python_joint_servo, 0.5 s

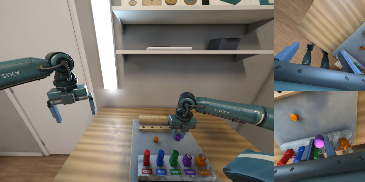R joints 81 87 -81 126 -91 90 -116, 335 -368 146, 1 -1 -100, -42 -91 0, 27. L joints 110 19 -91 79 -72 99 -119, 492 62 305, 0 0 -100, 0 -100 0, 110. Torso joints 432. Base. Camera 114 -38 545, 84 -37 -40, -41 -91 0
right.servo_j([1.408, 1.519, -1.415, 2.193, -1.594, 1.568, -2.030])
right.gripper.move(0.027)
left.servo_j([1.923, 0.331, -1.592, 1.372, -1.259, 1.726, -2.079])
left.gripper.move(0.110)
torso.move(0.432)
base.move(0.000, 0.000, 0.000)

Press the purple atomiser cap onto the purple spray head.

right.servo_j([1.386, 1.747, -1.393, 2.437, -1.558, 1.547, -2.012])
right.gripper.move(0.000)
left.servo_j([1.923, 0.330, -1.593, 1.372, -1.260, 1.726, -2.080])
